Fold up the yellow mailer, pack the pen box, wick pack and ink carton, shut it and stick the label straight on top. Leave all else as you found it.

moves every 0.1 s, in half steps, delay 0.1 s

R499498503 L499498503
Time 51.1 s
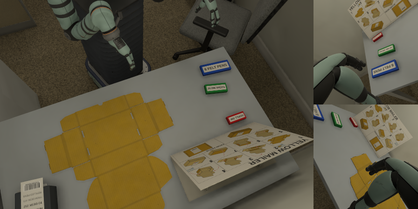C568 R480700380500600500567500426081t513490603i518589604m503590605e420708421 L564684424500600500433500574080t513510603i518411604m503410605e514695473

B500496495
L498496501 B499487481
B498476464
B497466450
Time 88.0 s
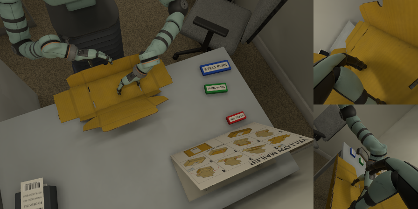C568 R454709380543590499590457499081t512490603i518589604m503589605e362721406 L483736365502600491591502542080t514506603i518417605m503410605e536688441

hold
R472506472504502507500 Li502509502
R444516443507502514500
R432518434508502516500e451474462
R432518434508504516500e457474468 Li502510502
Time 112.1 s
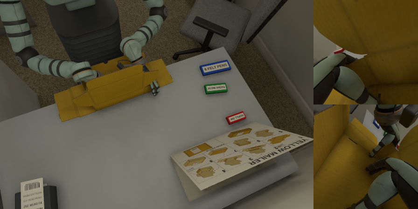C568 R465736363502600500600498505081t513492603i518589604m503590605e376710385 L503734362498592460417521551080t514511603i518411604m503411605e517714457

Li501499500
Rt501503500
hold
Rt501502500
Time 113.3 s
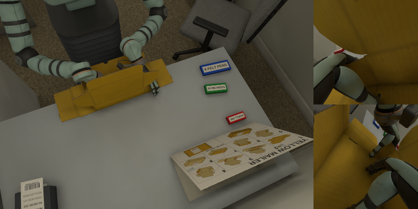C568 R465736363503600500600498505081t513492603i518589604m504590605e376710385 L503734362498592460417521551080t513510603i518411604m503410605e516714457

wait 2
Lm500501500
R501518502 Lt495502498
R503484505502498508500
R501442506501496506500
R491410500t499497501m500499500 Lt497501499
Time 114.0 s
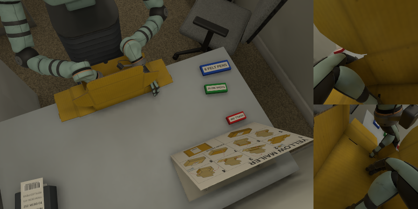C568 R466733364501600500600499505081t514493603i518589604m505586608e376708382 L503734362498592460417520551080t513512602i518411604m503410605e516714457

R479404495m499503498e497462459 Lt495500500i500499500
R471406492503500501500t499497500m498504497e491462460 Lt499499500m500500501
R464416491504502498500e479462464 Lt496499500
R447446493504512491500m499502499e451490492 Lt498499499i500501500
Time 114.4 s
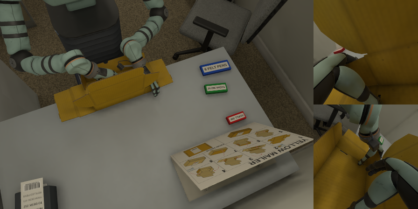C568 R461713362501600500600499506081t513490603i518589604m504588605e373700373 L503734362498592460417521551080t514512602i518410604m504410605e516714457

R427478495509522482500e423520526 Lt496499499m500501500
R416494498511524478500e412534547 Lt500499500i500501500
R414496499513524477500e413532558
R417496500513526477500e418528567 Lt496498500
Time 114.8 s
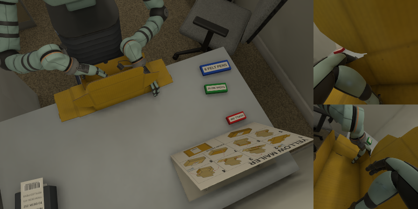C568 R445708361515599506598486490081t513490603i518589604m503589605e355706382 L503734362499592460417521551080t514512602i518411604m504410606e516714458

R420498501511526478500e424526575
R423508504507524478500e436532594 Lt497498500i500501500
R426518509503524476500 Lt496498501i500503501
R430526513500524473500 Li500504501m500501500
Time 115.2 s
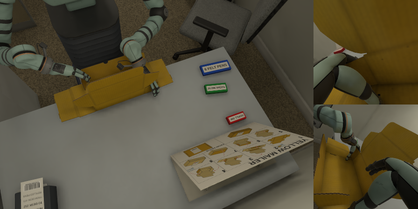C568 R428708362534594508591470470081t513490603i518589604m503589605e340713402 L503734362499592460417521551080t514511602i518412604m504410605e516714458

R432528517498524474500 Lt497497501i500506502
R432528517496524475500e487522637
R432530517496524475500e500514635 Li500505501
R432530517498524474500e509502626 Lt498497501
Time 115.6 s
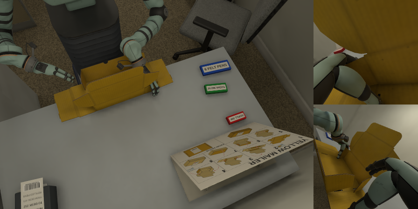C568 R413714365553585499576452455081t513490603i518589604m503589605e336717433 L503734362498592460417521551080t514511602i518417606m504411605e516714457

R436534515498522474500e518494614 Lt496497501
R448554518495520478500e535496603 Lt497496501i499502501
R462574522493516481500e536494587 Lm500500499
R471586522493514481500e518486565 Lt496496500
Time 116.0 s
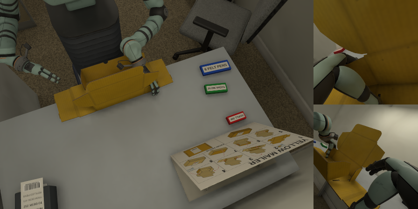C568 R401724368567573487557438446081t513490603i518589604m503589605e341716456 L503734362498592460417521551080t514511603i517420606m504411605e517714457

R473588518494514483500e503486541 Li500500499m500499500
R479584511495510489500e497492515 Lt495495500i500499499
R487574500495504496500e495500494 Lt496495500i500498499
R492566493497502499500e502508481 Lt496494501i501500500
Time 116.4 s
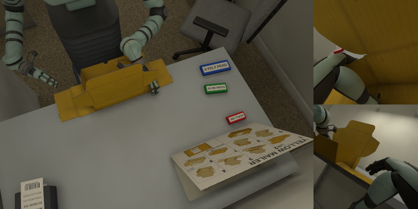C568 R395743371573564477544430445081t513490603i518589604m503589605e342715460 L503734362498592460417520552080t513510603i517420606m504410605e516714457

R497560486e501512472 Lt497493501
R512536462e501516454 Li500502501
R525508440 Lt497494501
R524476450504506503500
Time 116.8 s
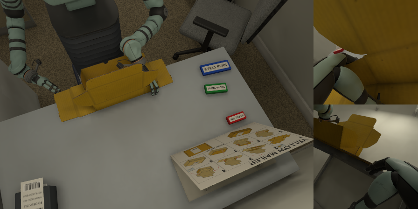C568 R396753365574563476544429445081t513490603i518589604m503589605e343718451 L502734362498592461417520552080t513509603i518420606m504410605e516714458

R517448476506512504500 Lt497495500i500501500
R513430495507516505500 Li500499500
R517422507505518506500
R527422513505520504500
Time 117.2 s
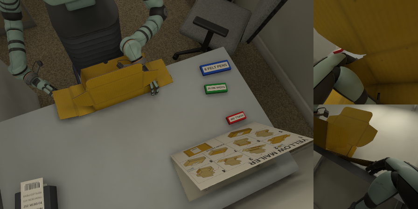C568 R400742360569567473541433438081t513490603i518588604m503589605e338715454 L503734362498592461417520552080t513508602i517419606m504410605e516714457

R538426517506518504500i499501500e490488525 Li500499499
R549432520505518502500e538506534
R550444519505518502500e574516543
R532466510504512503500e555510528
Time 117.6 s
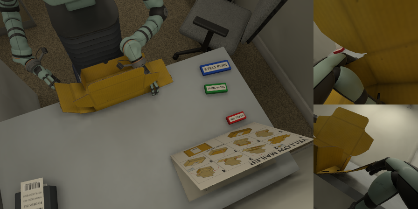C568 R408727364563570466533437430081t513490603i517589604m503589605e344715461 L503734362498592461417520552079t513506602i517418605m504410605e516714457

Ri501501499
Li500501500
R499500498 Li500502501
Li500503501
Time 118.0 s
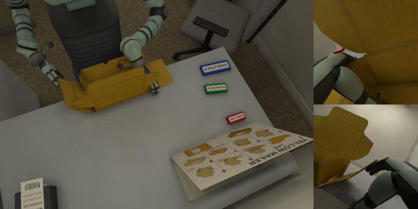C568 R410724365561571465531438428081t513490603i517588604m503589605e346715462 L503734362498592460417521552078t514505603i518418605m504410605e516714457

Ri501500500 Li500503501
Ri501498501
R504500498i501496501 Li500502500
Ri501495501
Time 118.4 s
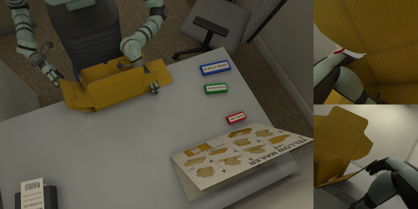C568 R410724365561571465531438428081t513490603i518588604m503589605e347715462 L503734362498592460417521551077t514505603i518420606m504410605e516714457

Ri501495501
Ri501495501
Ri500495502
Ri500496501 Li500501500
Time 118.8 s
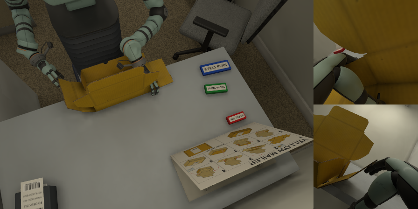C568 R411724365561571465531438428081t513490603i518581606m503589605e347715462 L503734362498592460417521551077t514505603i518421606m504410605e516714457

Ri500496501e459492481
Re423482463 Li500502501
Re419478456
Re433478458 Lt496499500
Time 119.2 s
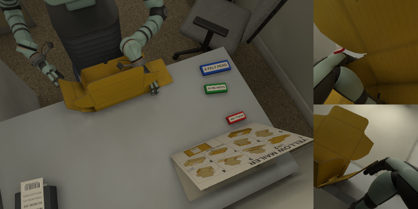C568 R410724365561571465531438428081t513490603i518577607m503589605e334712456 L503734362498592460417521551076t514505603i518422607m504410605e516714457

Re446480460 Li499501500
Ri500501500e454480463
Re459480465 Li499500500
Re465480466 Li500499500
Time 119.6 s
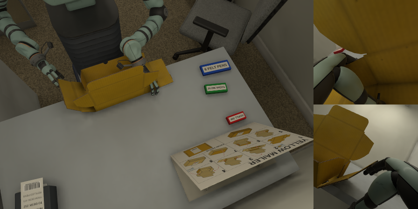C568 R411724365561571465531438428081t513490603i517577607m503589605e324708447 L503734362498592460417521551076t514505602i517422607m504410605e516714457

Ri500501500e467480465 Lt496499500
Ri500502500e471482465
Li500499500
hold
